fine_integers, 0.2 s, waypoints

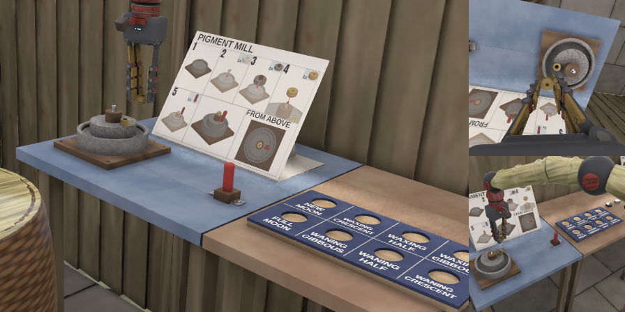R 784 229 155, 0 0 -100, -5 100 0, 28. Base. Camera -421 -713 545, 82 47 -33, 52 -85 8
78395,22913,15485,-764,31365,-47,2758,0,0,0

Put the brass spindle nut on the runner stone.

77281,26371,15766,-3224,31220,-57,0,25,6,3
